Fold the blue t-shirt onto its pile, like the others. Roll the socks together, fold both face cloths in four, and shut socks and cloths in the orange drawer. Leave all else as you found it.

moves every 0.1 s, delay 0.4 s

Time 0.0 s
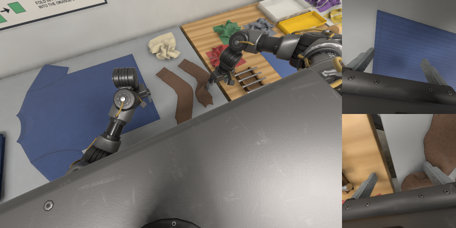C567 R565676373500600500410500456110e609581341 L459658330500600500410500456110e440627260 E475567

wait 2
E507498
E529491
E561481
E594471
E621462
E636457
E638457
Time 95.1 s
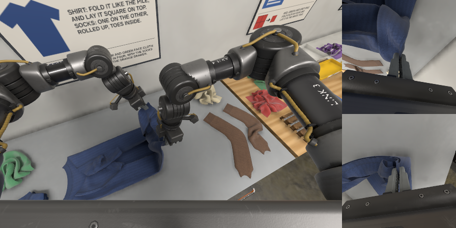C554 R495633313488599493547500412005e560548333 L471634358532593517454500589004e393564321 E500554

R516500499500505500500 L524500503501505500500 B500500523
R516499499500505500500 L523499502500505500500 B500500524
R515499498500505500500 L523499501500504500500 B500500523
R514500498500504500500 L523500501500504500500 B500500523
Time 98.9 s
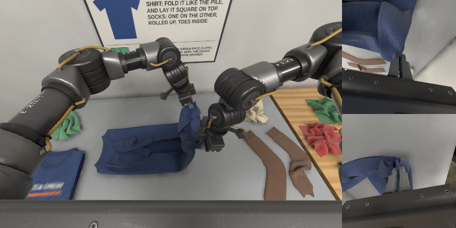C554 R527629308486599499509500400005e591544330 L521629359538592504490500600004e441560331 E500554

R476489499500500498500 L476489498500501495500
R473493498 L473493498501500495500
R471500497500500499500 L471499497502500495500
R471505497500500498500 L470505497503500494500
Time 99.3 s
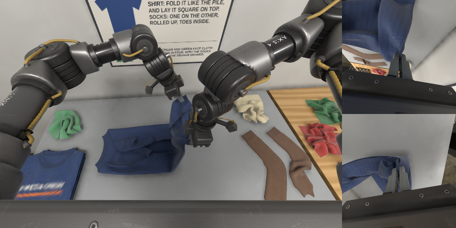C554 R518619307489599500509501400005e578530332 L512619358544589505490500600004e426557332 E500554

R472510498 L471510498504500494500
R472513498500500499500e466507498 L471514498504500494500
R474515498500500499500 L473515498504501494500
R475515498500500499500 L474516497504501494500
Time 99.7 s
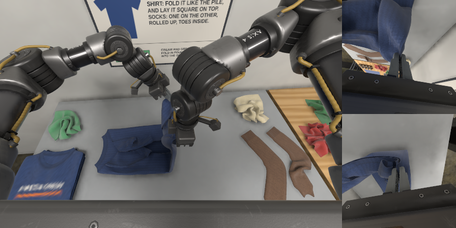C554 R506616306492600500509500400005e563527332 L500616357551586506491499600004e409559328 E500554

R476515498499500498500 L475516497505500495500e470514479
R478515498497500498500 L477515498505500495500e472512479
R480516498497500498500 L479515498504501495500
R481517498497500498500 L481518498504501495500
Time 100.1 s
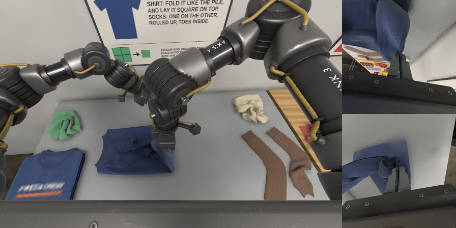C554 R493623305495600499509500400005e549531331 L486622355559580511491493599004e392567320 E500554

R482517498497500498500 L482518499504500495500
R484517498497500498500 L483517499504500495500
R490510499498499499500 L490510499503500497500
hold
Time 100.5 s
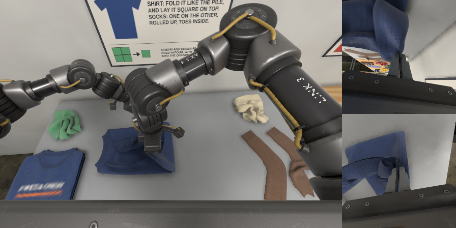C554 R483629304498600495509496401005e538537329 L476629354565574516491487599004e380573310 E500554

R502500500500500500500
hold
hold
R499499500
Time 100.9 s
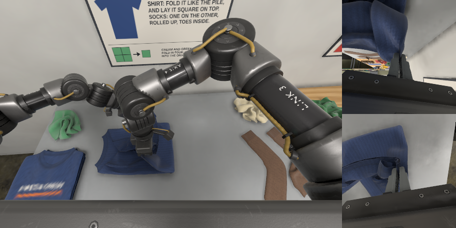C554 R478635303501600491509491401005e531543327 L470635354569570519491483598004e374578303 E500554

R498499501
R499499501
hold
hold
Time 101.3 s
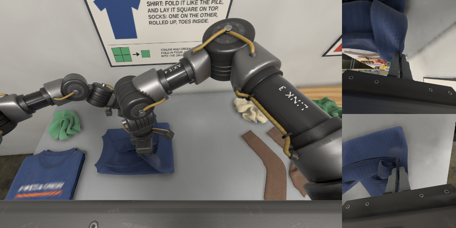C554 R478635303501600491509491401005e530543327 L470635354569570519490483598004e374578302 E500554

hold
hold
L501500500500501500500
B500500502
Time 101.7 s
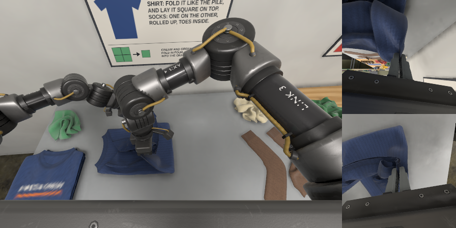C554 R477635304501600491509491401005e530542327 L470635354569570519490483598004e374578302 E500554

R501500500500501500500 B500500504
R502500500 L502500500 B500500505
R502499500 L503499500 B500500506
R503499501500501500500 L504500501500501500500 B500500508
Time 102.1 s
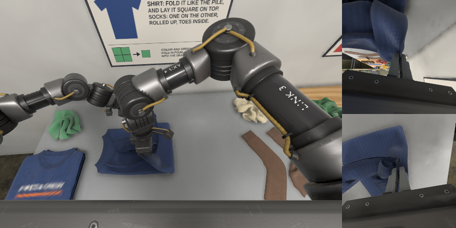C554 R478635304501600491509491401005e530542327 L470635354569570518491483598004e374578303 E500554

R503500501 L506500501 B500500509
R504500501500501500500 L508500501500502500500 B500500510
R505500501500502500500 L509499502 B500500511
R506500501500502500500 L509499502501502500500 B500500513
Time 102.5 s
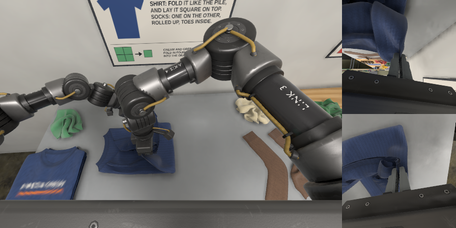C554 R478635304501600491508491401005e531542327 L471635354569570518491483598004e375578304 E500554

R507500501500502500500 L510500502501502500500 B500500514
R508500501500503500500 L511500501500502500500 B500500515
R508500501500503500500 L513500501500503500500 B500500516
R509500502500503500500 L515500502500503500500 B500500517
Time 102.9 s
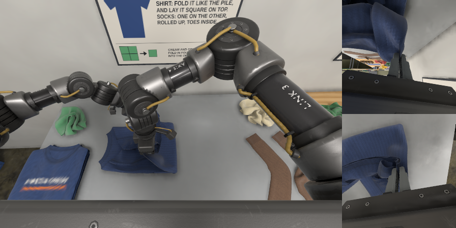C554 R480635304501600492506492401005e533543328 L475635355570570516494483598004e378579306 E500554

R510499502500503500500 L515500502500503500500 B500500518
R510499501500503500500 L516499502500503500500 B500500519
R510500501500504500500 L517500502500504500500 B500500520
R511500501499504500500 L518500501500504500500 B500500520
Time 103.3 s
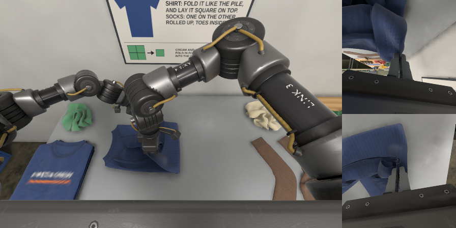C554 R483635305501600492502492400005e536543329 L479635356570570514497482598004e381579308 E500554

R512500501499504500500 L519500501500504500500 B500500521
R513500501500504500500 L520499501501504500500 B500500522
R513500501500504500500 L520499501501504500500 B500500523
R513500501500504500500 L520500501500504500500e519496511 B500500523
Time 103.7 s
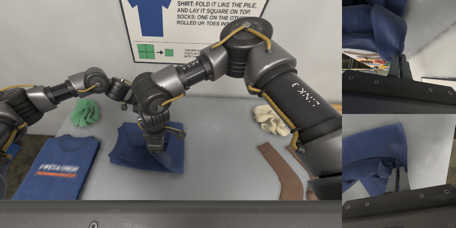C554 R488635306500600492496492400005e541543330 L487635357571570510503483598004e388579314 E500554

R513500500500504500500 L521500500500504500500 B500500524
R514500500500505500500e513496502 L522499500500504500500 B500500524
R514500500500505500500e513495502 L522500499500504500500 B500500524
R515499500500505500500e514500501 L523500499500505500500 B500500524
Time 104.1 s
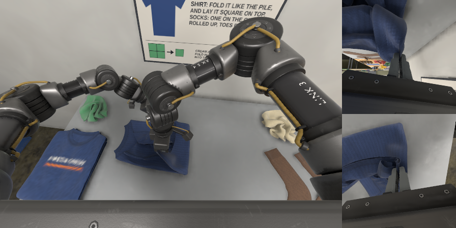C554 R493635307499600491490491401005e547544332 L496635357571570505510482598004e396580318 E500554

R515499500500505500500e516500502 L524500498501505500500 B500500525
R515500499500504500500e514500501 L523499498501505500500 B500500525
R515500499500504500500 L523499498500505500500 B500500525
R514500499500505500500 L523500497500505500500 B500500524
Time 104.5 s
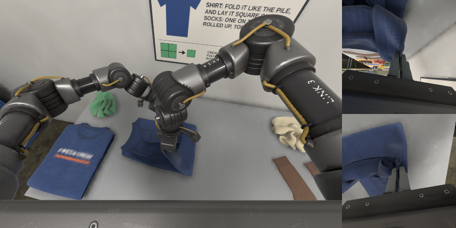C554 R499635307499600491484491402005e552543333 L504635357572570501515483597004e404578321 E500554

R515500499500505500500 L523500496500505500500 B500500524
R515500498500505500500 L523500496500504500500 B500500523
R515499497500505499500 L523499496500504500500 B500500523
R514499497500505499500 L523499496501505500500 B500500523
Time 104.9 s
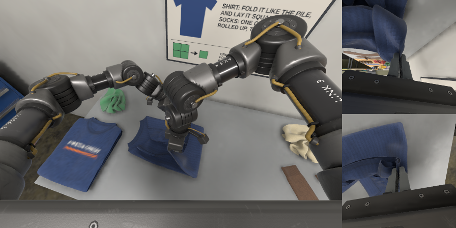C554 R505635307498600492477491403005e559543334 L514635357572570495523483596004e414577325 E500554

R513500498500505500500 L521500496501505500500 B500500523
R513500498499504500500 L521500495500504500500 B500500522
R513500497499504500500 L521500494500504500500 B500500521
R513500496500504500500 L521500494500504500500 B500500520
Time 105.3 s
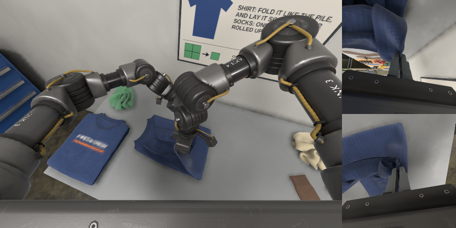C554 R513635306498600492469492405005e566543333 L526635355571570490531483594004e426577328 E500554

R513500497500505500500 L520500494500504500500 B500500520
R512500497500504500500 L518499494500504500500 B500500519
R511500497500504500500 L517499494500504500500 B500500518
R511500496500504500500 L517499495501504500500 B500500517
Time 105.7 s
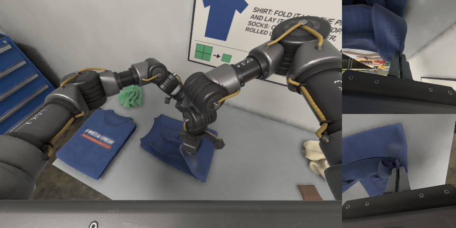C554 R518635305497600492462491408005e572544333 L535635353570570485537483591004e436575329 E500554

R511500496500504500500 L516500495501504500500 B500500516
R510500496500503500500 L515500494500503500500 B500500515
R509499497500503500500 L515500494500503500500 B500500513
R508499497500503500500 L514500494500503500500 B500500512
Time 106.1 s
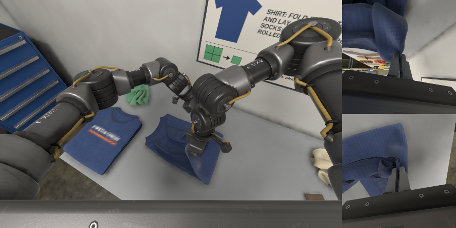C554 R524635304497600492456491410005e577544333 L543635351569570480543483589004e446574328 E500554

R507500497500503500500 L512500495500502500500 B500500511
R507500497 L510500496500502500500 B500500510
R506500498500502500500 L509499496500502500500 B500500509
R505500498500502500500 L509499496501502500500 B500500507
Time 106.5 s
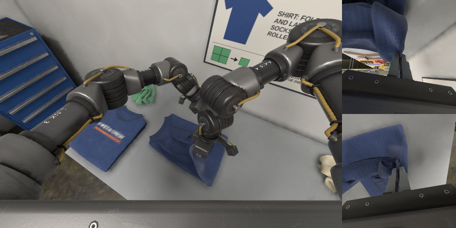C554 R528635303496600492452491413005e581544333 L550635348568570477548483586004e454572327 E500554

R504500498500502500500 L508499496501502500500 B500500506
R504500498 L507500497500502500500 B500500504
R504500498500501500500 L505500498 B500500503
R503499499500501500500 L504500498
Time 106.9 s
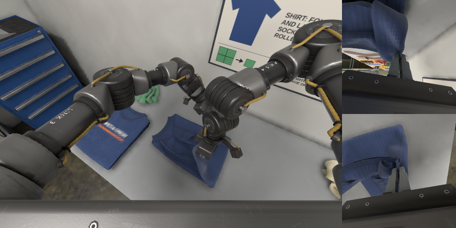C554 R531635302496600492449491415005e584544332 L555635346567570474550483585004e460571326 E500554

R502499499500501500500 L503500499500501500500
R501500499 L502500499
R501500499 L502499499
L501500499
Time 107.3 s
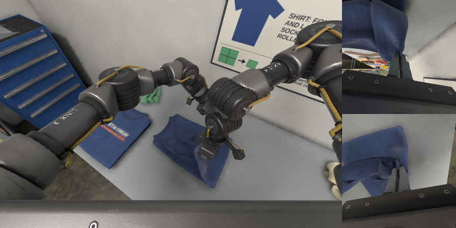C554 R532635301496600493447491416005e586545332 L557635345566570473552483583004e464570325 E500554

L500500499
hold
hold
hold
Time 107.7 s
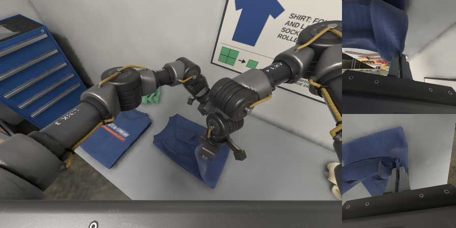C554 R533635301496600493446491416005e586545332 L559635345566570472553483583004e465570325 E500554

hold
Le496492503
Le495486506
Le495486505
Le496487504
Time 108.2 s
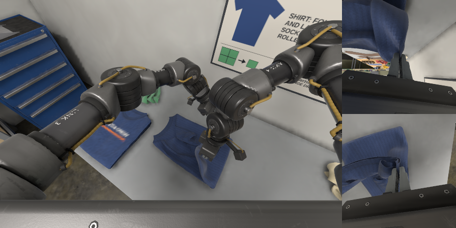C554 R533635301496600493446491416005e586545332 L558635345566570472553483583004e465570325 E500554

Le497487503
R494504503498500498500 L494503504
R484510510495499495500 L484510510501500499500e488500503
R476515515494499493500e466505507 L477514515502499498500
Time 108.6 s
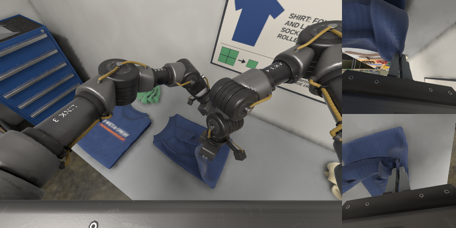C554 R533635301496600493446491416005e586545332 L559635345566570472553483583004e464565326 E500554

R473516516493499492500e458499506 L474515516502500498500
R475515515493498493500e460499504 L475516515502500499500
R478515514494498493500 L478515513503499499500
R481515513494499493500 L480515512503499499500
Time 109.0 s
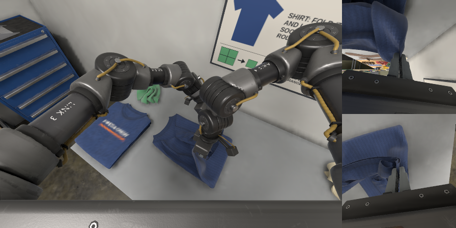C554 R528638304501599488447490416005e581546333 L554638348566570473553482583004e461562328 E500554

R481515512493499493500 L481516512502500499500
R480515513494499494500 L480516513502500499500
R479516513 L480516513
R481516512500500501500 L481515512
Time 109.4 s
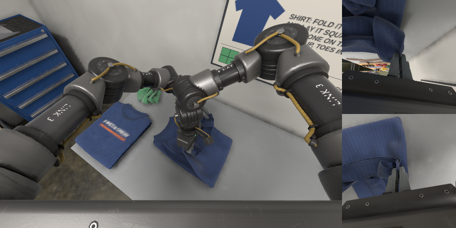C554 R518646310513597478447488416005e564547334 L544645353568569476552478583004e455566328 E500554

R482515511500500502500 L483515511502500500500
R483515511 L485515511
R483515511500500501500 L484515510502499500500
R483515511500500502500 L484516510
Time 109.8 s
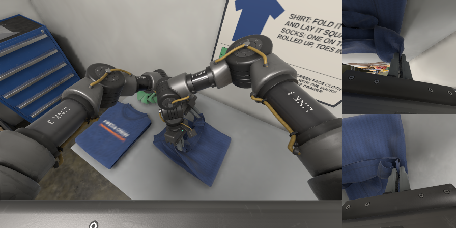C554 R510652315519594471447485416005e549553332 L535652359569569477552476582004e451571328 E500554

R485515511 L484515511501500500500
R490512507500500501500 L489512507501500500500
R495505503
L499501501501500500500
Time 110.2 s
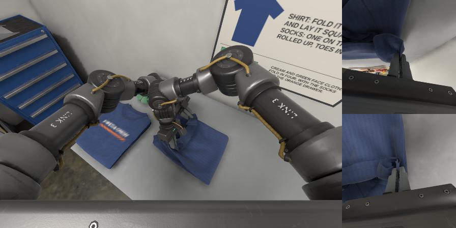C554 R502659320517594470447483417005e540559330 L527659364569570480551474582004e449576327 E500554

hold
hold
R500500500
hold
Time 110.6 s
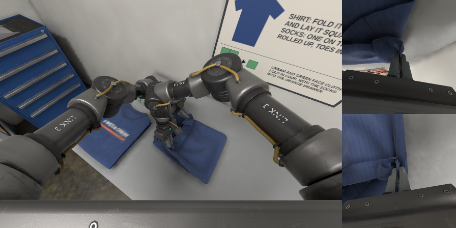C554 R498663323516594470448482417005e535562328 L524663366569570480551473582004e450580325 E500554

R501501500
L501500500
hold
L500500500
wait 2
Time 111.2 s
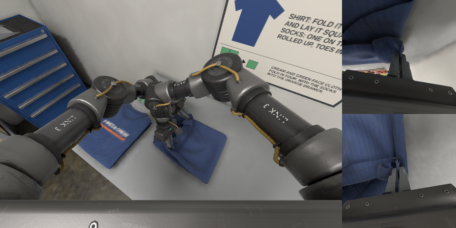C554 R498663323516594470448482417005e535562328 L524663366569570480551472581004e450580325 E500554

R497503502 L496502502e497500501
R492506505501501502500 L491506505501500501500e497501501
R488507506502501503500 L489507507501499502500
R489507507502501503500 L490507508501499502500
R491507506502500502500 L491507506502499502500
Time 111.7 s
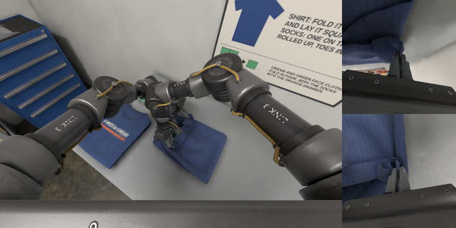C554 R498663323516594470448482417005e535562328 L524663366569570480551472581004e451580325 E500554

R492507505502500502500 L493507505502499502500
R492506504502500503500 L493507505501499502500
R493506503 L494507504501500502500
R496504503501501501500 L497504503
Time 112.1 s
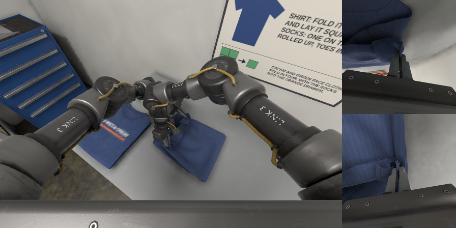C554 R494666325513595472447482417005e533564327 L520666369567571481551473581004e451581325 E500554

R499502501 L499502501
hold
hold
hold
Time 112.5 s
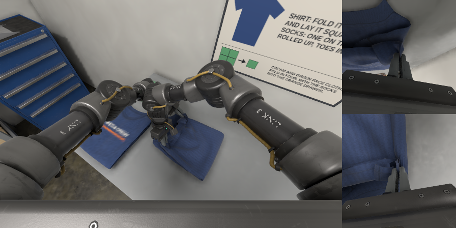C554 R491669327510596474448483416005e531567326 L517669371565574483551473581004e452583324 E500554

R499500500500500501505 L500500501501499500510
R499500500500500500515 L500500501501499500516
L500500500500500500500
R499499500500499500514 L500500500500500500526
